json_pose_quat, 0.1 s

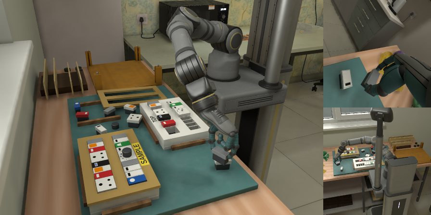R 348 473 906, 1 0 -100, -39 92 0, 24, tips 13 14 104, 13 64 105, 5 37 54. Base. Camera 681 949 1321, -30 -83 -46, -94 34 0
{"arm": {"position": [0.348, 0.473, 0.906], "rotation": [0.003, -0.197, 0.980, -0.001], "gripper": 0.024, "thumb": [0.013, 0.014, 0.104], "index": [0.013, 0.064, 0.105], "middle": [0.005, 0.037, 0.054]}, "base": [0.000, 0.000, 0.000]}

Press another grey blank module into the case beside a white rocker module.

{"arm": {"position": [0.344, 0.421, 0.923], "rotation": [-0.001, -0.277, 0.961, 0.001], "gripper": 0.009, "thumb": [0.014, 0.029, 0.101], "index": [0.015, 0.049, 0.102], "middle": [0.005, 0.038, 0.052]}}
